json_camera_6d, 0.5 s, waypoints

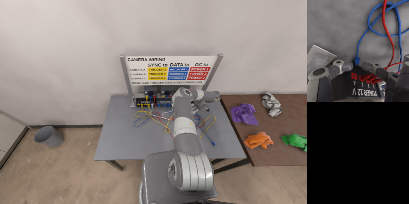R 387 57 1173, -37 36 86, -70 50 -51, 23, tips 0 -24 158, 30 125 157, 0 22 160, -30 125 157. Base. Camera 984, 0 -62 -79
{"arm": {"position": [0.387, 0.057, 1.173], "rotation": [0.616, 0.785, -0.067, -0.698, 0.504, -0.510], "gripper": 0.023, "thumb": [0.000, -0.024, 0.158], "index": [0.030, 0.125, 0.157], "middle": [0.000, 0.022, 0.160], "ring": [-0.030, 0.125, 0.157]}, "base": [0.000, 0.000, 0.000]}

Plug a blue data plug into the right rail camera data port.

{"arm": {"position": [0.388, 0.069, 1.187], "rotation": [0.616, 0.785, -0.068, -0.699, 0.505, -0.506], "gripper": 0.006, "thumb": [0.000, -0.016, 0.154], "index": [0.030, 0.121, 0.160], "middle": [0.000, 0.007, 0.154], "ring": [-0.030, 0.122, 0.160]}, "base": [0.000, 0.000, 0.000]}
